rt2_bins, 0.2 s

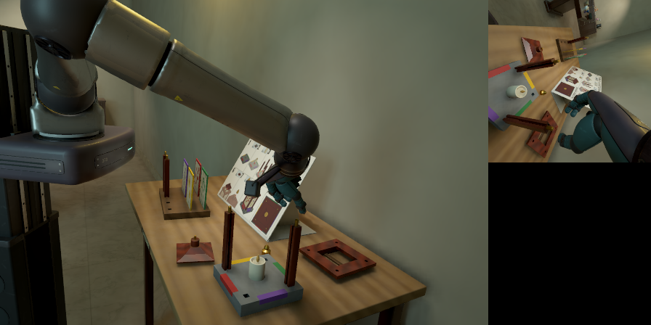R 564 16 1027, 48 36 -80, -60 80 -1, 41, tips 15 19 125, 23 75 126, 6 75 125, -10 40 66, -21 39 59. Base. Camera 507 -671 1294, -8 96 -26, 99 10 7

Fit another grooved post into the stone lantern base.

0 110 160 136 128 128 142 146 128 128 128 128 128 128 128 128 128 128 128 128 128 128 128 128 128 128
